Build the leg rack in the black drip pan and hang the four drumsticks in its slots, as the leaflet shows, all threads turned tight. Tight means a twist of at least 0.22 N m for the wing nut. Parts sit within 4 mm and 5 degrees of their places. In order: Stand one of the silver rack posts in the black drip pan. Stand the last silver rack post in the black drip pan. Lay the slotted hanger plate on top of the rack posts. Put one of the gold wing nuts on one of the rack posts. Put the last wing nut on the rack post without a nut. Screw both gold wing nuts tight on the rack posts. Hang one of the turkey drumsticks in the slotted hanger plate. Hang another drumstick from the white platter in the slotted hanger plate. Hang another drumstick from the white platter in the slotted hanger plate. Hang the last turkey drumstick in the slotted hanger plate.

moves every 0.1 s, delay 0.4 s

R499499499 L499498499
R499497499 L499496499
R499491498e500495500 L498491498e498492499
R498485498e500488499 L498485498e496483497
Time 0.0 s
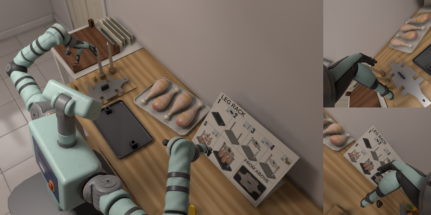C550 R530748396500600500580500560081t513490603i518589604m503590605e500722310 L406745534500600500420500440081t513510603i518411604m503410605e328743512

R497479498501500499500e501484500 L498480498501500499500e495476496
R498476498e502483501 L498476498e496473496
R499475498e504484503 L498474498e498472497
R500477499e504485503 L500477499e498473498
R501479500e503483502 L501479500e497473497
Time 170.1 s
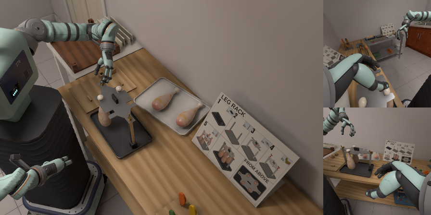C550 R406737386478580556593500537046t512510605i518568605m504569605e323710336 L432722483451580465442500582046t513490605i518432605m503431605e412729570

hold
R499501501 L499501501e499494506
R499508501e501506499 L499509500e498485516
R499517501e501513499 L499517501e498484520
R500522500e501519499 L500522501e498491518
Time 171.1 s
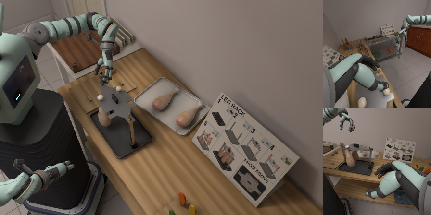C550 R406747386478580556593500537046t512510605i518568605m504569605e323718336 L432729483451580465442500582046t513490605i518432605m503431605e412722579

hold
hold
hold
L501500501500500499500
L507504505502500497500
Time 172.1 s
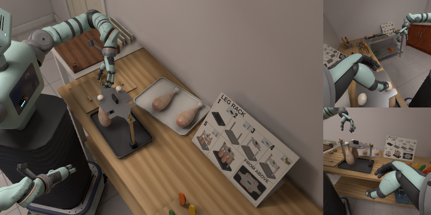C550 R406752386478580556593500537046t512510605i518568605m504569605e323723335 L436736485454583467442500581046t513490605i518432605m503431605e412721582

L543527529512496485500
L542529528512496486500
L541530528512496486500
L541531528513496485500
L540533527513496486500
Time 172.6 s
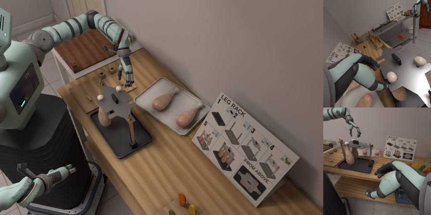C550 R406752386478580556593500537046t512510605i518568605m504569605e323723335 L459751500479596483437500577046t513490605i518432605m503431605e410724583

L539534526513496486500
L539535525513496486500
L539537525514497486500
L538538524514497486500
L538537524513496486500
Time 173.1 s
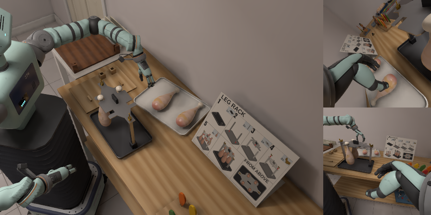C550 R406752386478580556593500537046t512510605i518568605m504569605e323723335 L483769515504600505431499573046t513490605i518432605m503431605e412732579

L537537524513496486500
L535535523513496487500
L527527518510497490500
L518518512507498493500
L508508506
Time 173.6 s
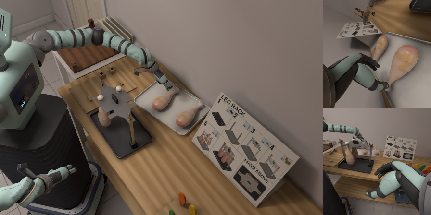C550 R406752386478580556593500537046t512510605i518568605m504569605e323723335 L505790529526592529427499568046t513490605i518432605m503431605e415743571

L501501501501500498500
hold
hold
hold
hold
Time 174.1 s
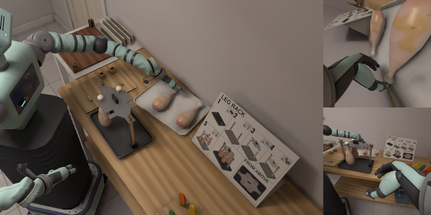C550 R406752386478580556593500537046t512510605i518568605m504569605e323723335 L515799535534585540424500566046t513490605i518432605m503431605e417748564

L500498500
L500498500
L500498500
hold
hold
L499502502
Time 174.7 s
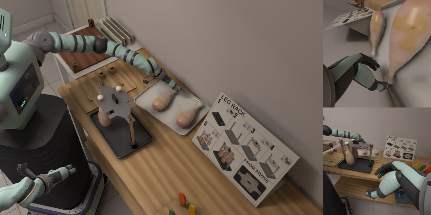C550 R406752386478580556593500537046t512510605i518568605m504569605e323723335 L515799535535585540425500566046t513490605i518432605m503431605e417748564

L500507504
L501511506
L502514508
L503514509
L503512507501501499500
L503508505
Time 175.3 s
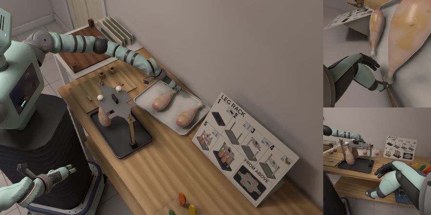C550 R406752386478580556593500537046t512510605i518568605m504569605e323723335 L515801536535585540425500566046t513490605i518432605m503431605e418749563

L502504504500500500500
L500502502
hold
hold
Lt500497500i500503500m500503500
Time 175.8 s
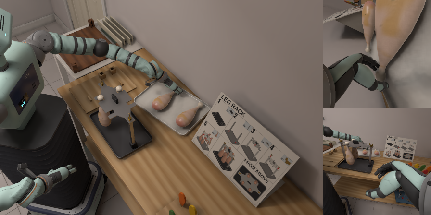C550 R406752386478580556593500537046t512510605i518568605m504569605e323723335 L518808539536584540425500566046t513490605i518432605m503431605e419750560

Lt500495500i500505500m500505500
hold
Lt500495500i500505500m500505500
Lt500496500i500504500m500505500
Lt500496500i500504500m500505500
Lt500496500i500504500m500505500
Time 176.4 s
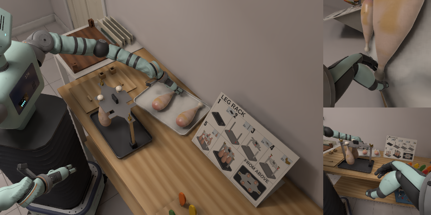C550 R406752386478580556593500537046t512510605i518568605m504569605e323723335 L518809540535585540425500566040t513487605i518435605m504434605e419751560

Lt499496500i500504500m500505500
Lt499495500i500504500m500502500
Lt499500500i500504500m500499500
Li500504501
Lt500496499i499500500m500502499
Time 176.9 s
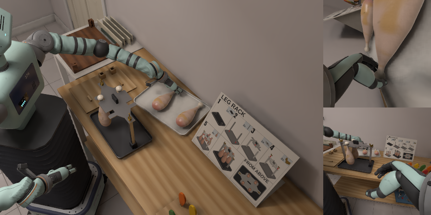C550 R406752386478580556593500537046t512510605i518568605m504569605e323723335 L518809540535585540425500566028t513482605i518441605m504441605e419751560

Lt501488498i499503499m500504499
Lt501487497i499504498m500504499
Lt501487497i500506498m500504499
Lm500505499
hold
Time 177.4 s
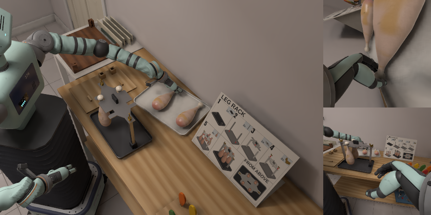C550 R406752386478580556593500537046t512510605i518568605m504569605e323723335 L518809540535585540425500566026t512481605i518444606m503441605e419751560

hold
L496498503500496500500
L491498505500491500500
L486498508500485500500
L482498511500480500500
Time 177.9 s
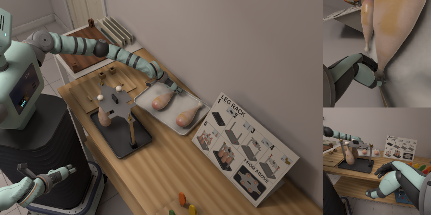C550 R406752386478580556593500537046t512510605i518568605m504569605e323723335 L518809540535585540425500566023t512479604i518445605m503441605e419751560

L480498510500478500500t502487497i499506498m500506498
L479498509500478500500t502486496i499507498m500507498
L479498507500478500500t502484496i499508498
L478498506500478500500
L477499504500478500500
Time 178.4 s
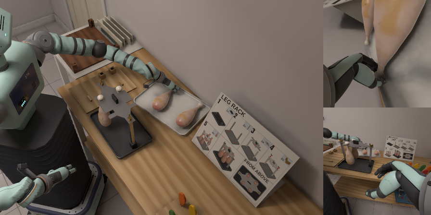C550 R406752386478580556593500537046t512510605i518568605m504569605e323723335 L511809544524585547411500545023t512479604i518445605m503441605e413756563

L478499503500479501500m501507498
L482499501501483501500
L487499500501488501500t501488497i500506498m501505498
L493499500500494500500t500496499i500502499m500502499
Lt500501500i500499500m499499500
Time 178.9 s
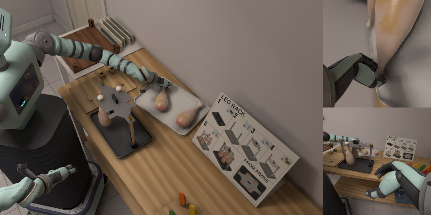C550 R406752386478580556593500537046t512510605i518568605m504569605e323723335 L499808547504585552400501506022t512478604i517445605m503442605e408763561

Lt500501500i500499500m499499500
Lt500501500i500498500m500498500
Lt500502500i500497500m500497500
Lt500506500i500493500m500494500
Lt500510500i500489501m500491500
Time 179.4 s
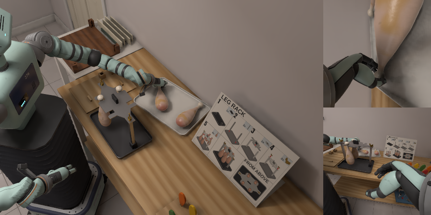C550 R406752386478580556593500537046t512510605i518568605m504569605e323723335 L494808547496585553400500491026t512480605i518444605m502440605e408766559

Lm501494500
Lt500505500i500494500
hold
hold
L499498501499500500500
L499497503495500500500
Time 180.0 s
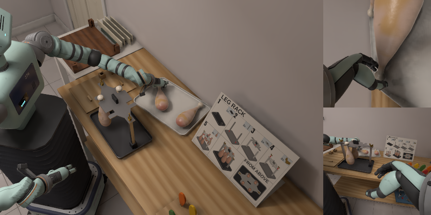C550 R406752386478580556593500537046t512510605i518568605m504569605e323723335 L494808547496585553400500491044t512489605i518433606m503432605e408766559

L499496504490500499500e497495511
L499495507483500498500
L498494510477500498500
L498493510474500497500
L498493510474500497500
